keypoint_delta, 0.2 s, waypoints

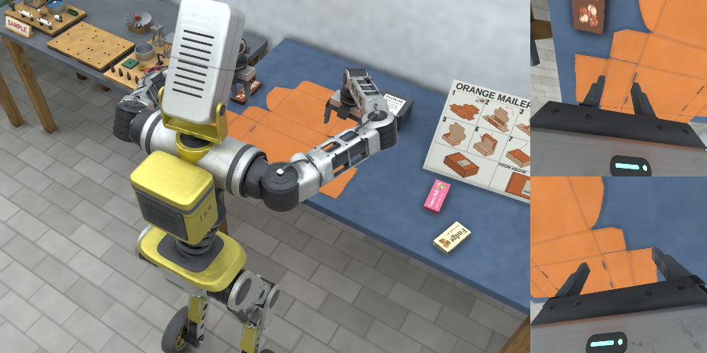R 238 1166 1231, -7 100 5, 83 9 -56, 110. L -97 1173 1404, 6 100 -5, 83 -8 -55, 46. Base. Camera 1285, -1 75 66, 100 1 0

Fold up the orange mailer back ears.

L530494527502500501502500501
